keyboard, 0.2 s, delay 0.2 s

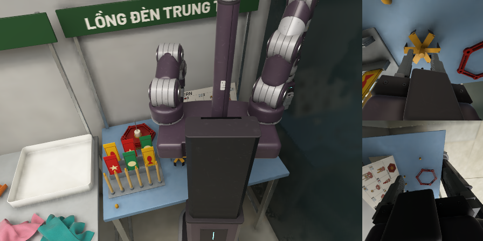R 423 757 910, 0 100 0, 34 0 -94, 94. L -62 1084 885, 0 100 -1, 98 0 -18, 44. Base. Camera 1140, -3 69 72, 100 5 0

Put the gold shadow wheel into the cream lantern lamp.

L> f4 s1
